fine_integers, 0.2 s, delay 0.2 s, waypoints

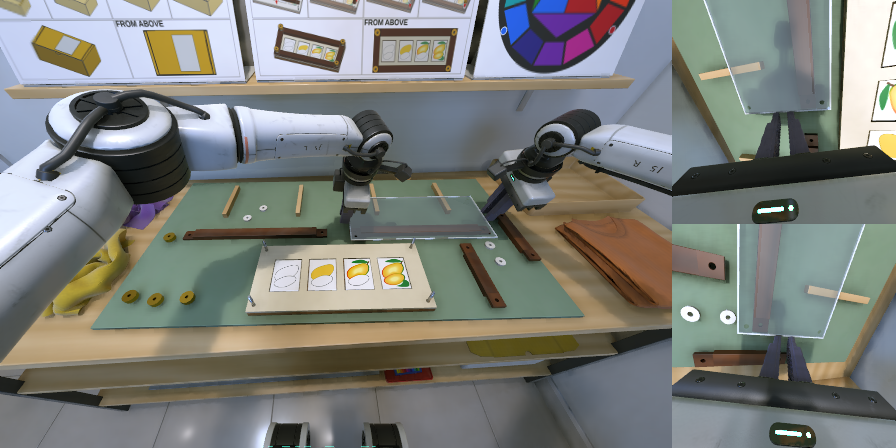R 589 -407 34, 28 -10 -96, 96 6 27, 12. L 580 -23 34, 28 12 -95, -96 0 -28, 13. Base. Head 0 46. Camera 151 0 442, 70 0 -72, 0 -100 0
58909,-40730,3357,19814,20656,1716,1197,57964,-2280,3406,-20319,20058,-1644,1342,0,0,0,10,7982

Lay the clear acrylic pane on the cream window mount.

58909,-40230,4857,19802,20699,1761,1201,57464,-2281,4906,-20313,20098,-1700,1347,-22,1,0,6,7983
